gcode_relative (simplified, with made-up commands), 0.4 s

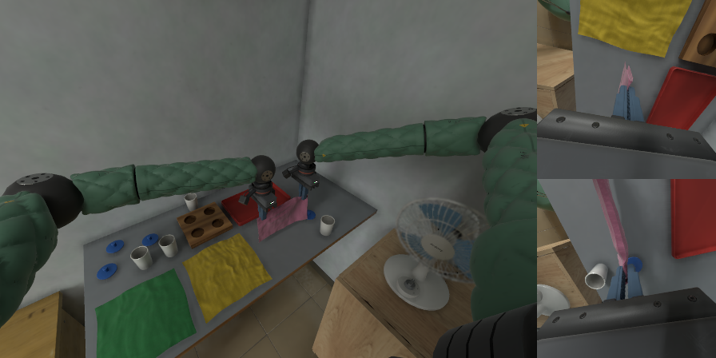R 725 -436 164, 0 0 -100, 98 22 0, 7. L 679 -238 166, 1 0 -100, 98 22 1, 2. Base. Camera 147 -42 743, 75 -31 -58, -38 -92 0

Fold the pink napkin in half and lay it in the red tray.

T1 G91 G1 X57.3 Y10.0 Z4.2 A0.7 B-3.2 C0.3 S4.5
T2 G91 G1 X56.5 Y10.8 Z3.6 A0.9 B-3.6 C0.4 S1.9
